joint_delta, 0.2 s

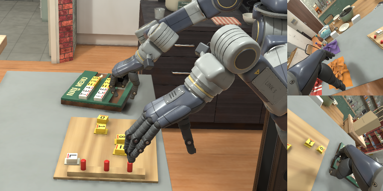R joints 15 56 -82 106 18 -116 84, 432 -53 89, -3 -15 -99, 96 -29 1, 21, tips 15 21 125, 15 72 125, 6 44 74, -10 40 66, -22 39 60. L joints 81 68 -39 81 66 -97 -19, 429 549 248, 0 0 -100, -100 0 0, 96, tips 15 12 123, 21 -106 124, 4 -106 125, -13 -107 122, -28 -104 102. Torso joints 598. Base. Camera 596 1319 716, -15 -90 -41, -99 14 5

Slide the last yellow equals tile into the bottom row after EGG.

R396512538424504522531499t500500500i500500500m500500500r500500500l500500500 L500500500500501499501500 B500500500
